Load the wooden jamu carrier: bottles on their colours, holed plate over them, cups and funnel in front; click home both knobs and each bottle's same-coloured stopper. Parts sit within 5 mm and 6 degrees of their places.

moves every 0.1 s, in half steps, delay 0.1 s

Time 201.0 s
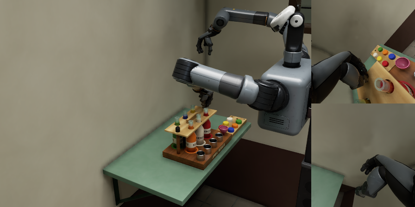C525 R567642729500600499435501576050t516513624i527580625m506580624r487540566e669600689 L559695664492598519433509426010t517465622i525440623m506437624r486457556e526610560

hold
L501506497
L501512497
L501518497
L501518497
L501518497499500498500
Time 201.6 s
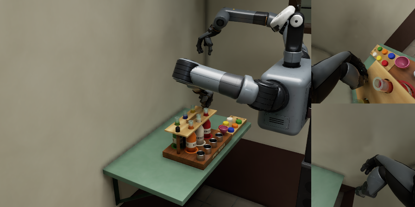C525 R567642730500600499435501576050t516513624i527580625m506580624r487540566e669600689 L559697664492598519433508426010t517465622i525440623m506437624r486457556e526611561

L501522497
L501526497
L501530497e503506512
L501532497t508456471m500525486
L500534496
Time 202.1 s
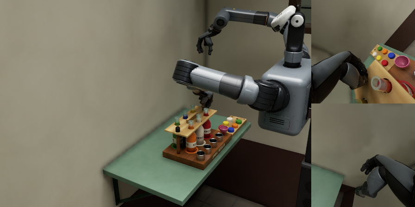C525 R567641729500600499435501576050t516513624i527580625m506580624r487540566e669600689 L559698664492598520434510426009t517465622i525440623m506437624r486457556e526612561

hold
hold
L501526497
L501518497
L501510497
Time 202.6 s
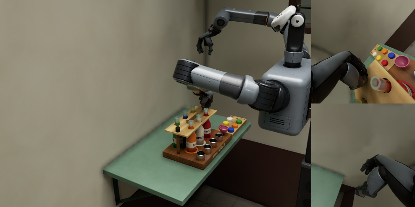C525 R568641729500600499435501576050t516513624i527580625m506580624r487540566e669600689 L559698664492598520434510426009t516464621i525440623m506436624r486457556e526612561

L501506497
L501504497
hold
hold
L502502499t508461477i498520491m500523488
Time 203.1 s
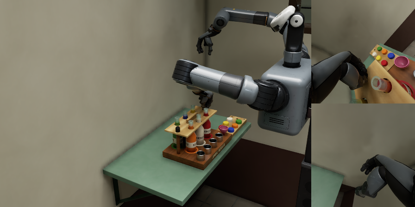C525 R567641729500600499435501576050t516513624i527580625m506580624r487540566e669600689 L559698664492598519434509426009t516464622i525440623m506436624r486457556e526612561

R499500498 L501502497t506467483i499516494m500520491r500499499
L501500497t505473488i499513496m500517493r500499498
L501498497t504480492i499509497m500514494
L501496497t503487496i500506498m500511496r500499498
L501494497t502494498i500502499m500507497
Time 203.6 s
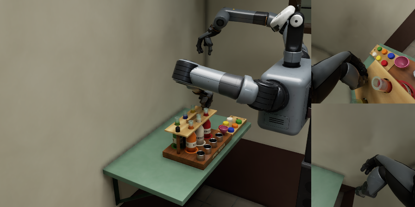C525 R567642729500600499435501576050t516513624i527580625m506580624r487540566e669600689 L559698664493598518433509426011t516465622i525440624m506436625r486456555e526612561

L501492497t501496500i500501500m500505498r500499500
L500490496t501497500i500501500m500504498r500500501
R501498497 Lt500498500i500501500r500501502
L501492497t500499499i500501499m500505498r500501503
Li500501499r500502504
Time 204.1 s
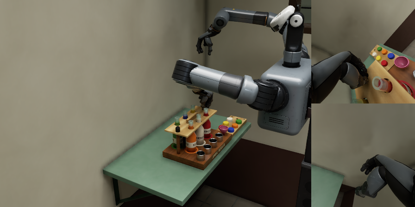C525 R567642730500600499435501576050t516513624i527580625m506580624r487540566e669600689 L559698664492598518433508426014t516466623i525438625m506434625r486457556e526612561

R503498497 Lt500500499m500505499
L501492497i500501500m500504499r500501503
Li500501500
L501492497m500503498
L501484497i500501499m500501499r500500499
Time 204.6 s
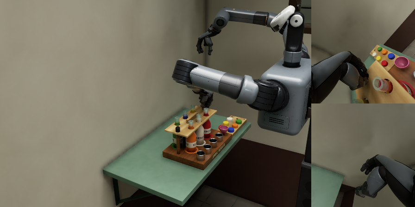C525 R567642729500600499435501576050t516513624i527580625m506580624r487540566e669600689 L559697664492598518433508426016t516468622i525437625m506434626r487459560e526612561

L502470499t500501500i500500499m500499500
L513456505500494500500i500498500m500499500e512464503
L529452516497486499500t500505501i500495501m500495500r500500501e526442519
L546464531497476497500t500511501i501490501m500491499r500501504e539440540
L560480539496472495500t500515501i501487500m500488499r500501505e532470545
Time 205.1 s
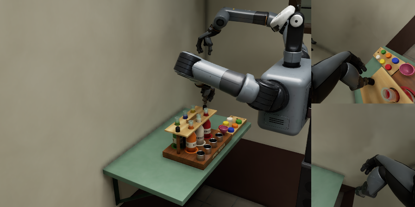C525 R567641729500600499435501576050t516513624i527580625m506580624r487540566e669600689 L563688666492598516439508421021t516470623i525434624m506431626r487459560e529605561

L569504540495468493500m500491499r500501505e515520546
R498500501 L566522542494462492500t500508500m500496500
L558538538496460491500r500500502
L549548533497460493500
L544560527497460493500r500500501
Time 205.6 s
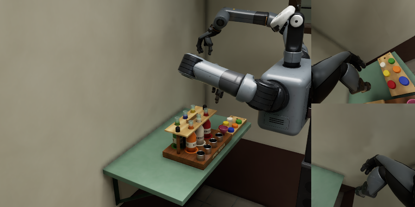C525 R567641729500600499435501576050t516513624i527580625m506580624r487540566e669600689 L580693676493599509467506406046t516484623i526422624m506421625r487460566e533610574

L539568520497462493500
Re498500501 L533576516495462493500e523576538
L528580514495462493500e530574539
Re502498499 L524582509495466493500e530572530
L520580507496470495500e533568525
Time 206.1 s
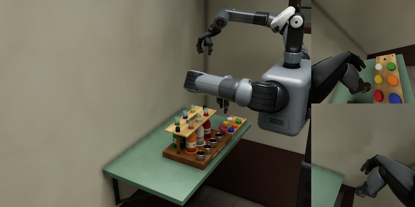C525 R567642729500600499435501576050t516513624i527580625m506580624r487540566e669601689 L590712681498600502502502400046t516485623i526422624m506421625r487460567e539632585

L515564504498478496500e527550517
L509550501499486498500
L503526501
L500512500
L499502498500500500500
